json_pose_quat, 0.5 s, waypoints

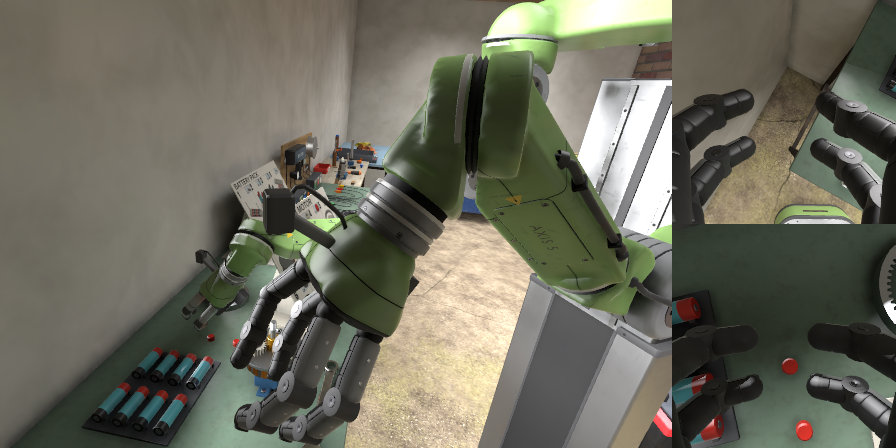R 688 -302 71, 41 -36 -84, -65 -76 0, 28, tips 18 -22 131, 18 22 131, -18 22 131, -18 -22 131. L 621 198 347, 57 0 -82, 0 -100 0, 39, tips 19 28 146, 18 -28 147, -18 -28 147, -18 28 146. Base. Camera 652 404 564, -32 -87 -36, -94 32 8
{"right": {"position": [0.688, -0.302, 0.071], "rotation": [0.100, 0.899, -0.334, 0.267], "gripper": 0.028, "thumb": [0.018, -0.022, 0.131], "index": [0.018, 0.022, 0.131], "middle": [-0.018, 0.022, 0.131], "ring": [-0.018, -0.022, 0.131]}, "left": {"position": [0.621, 0.198, 0.347], "rotation": [0.001, 0.955, 0.000, 0.298], "gripper": 0.039, "thumb": [0.019, 0.028, 0.146], "index": [0.018, -0.028, 0.147], "middle": [-0.018, -0.028, 0.147], "ring": [-0.018, 0.028, 0.146]}, "base": [0.000, 0.000, 0.000]}

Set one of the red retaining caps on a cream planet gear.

{"right": {"position": [0.695, -0.312, 0.026], "rotation": [0.091, 0.909, -0.299, 0.277], "middle": [-0.018, 0.022, 0.130]}, "left": {"position": [0.620, 0.198, 0.347]}}
